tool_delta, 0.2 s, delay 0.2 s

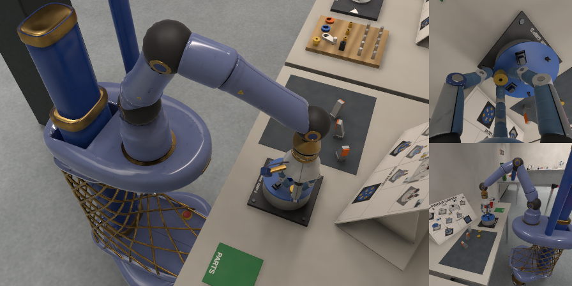R 191 869 536, 0 100 0, 22 0 97, 32, tips 0 -24 146, 20 12 146, -21 12 147. Base. Camera 1817, -1 78 62, 100 2 0

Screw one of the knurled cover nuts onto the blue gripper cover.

R500500499500500394500t500500500i500500500m500500500 B500500500
